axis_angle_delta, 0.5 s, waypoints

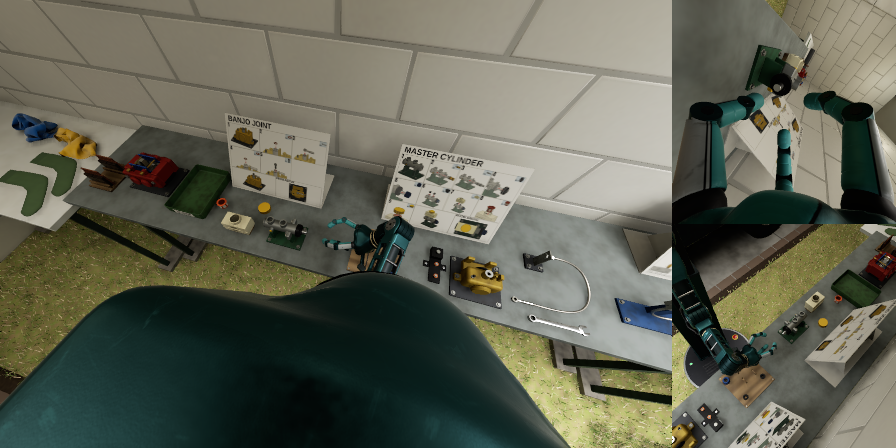R 385 190 108, -18 94 -28, 3 29 96, 54, tips 0 -35 152, 30 18 152, -31 18 153. Base. Camera 89 28 801, 44 21 -87, 43 -90 0

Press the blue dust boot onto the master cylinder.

position: 0.5 -9.5 0.8; rotation: -0.71 -0.69 0.14 34.1; gripper: 5.4; thumb: 0.0 0.0 0.0; index: 0.0 0.0 0.0; middle: 0.0 0.0 -0.1
base: 0.0 0.0 0.0
